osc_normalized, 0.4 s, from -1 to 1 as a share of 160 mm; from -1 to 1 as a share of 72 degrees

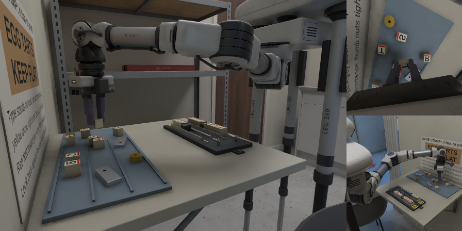R 844 -89 74, 1 0 -100, -85 -53 -1, 25. Base. Camera 913 515 194, -45 -87 -20, -88 47 -2

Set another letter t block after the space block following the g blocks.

[-0.423, 0.116, 0.014, -0.005, 0.002, 0.523, 0.73, 0.000, 0.000, 0.000]
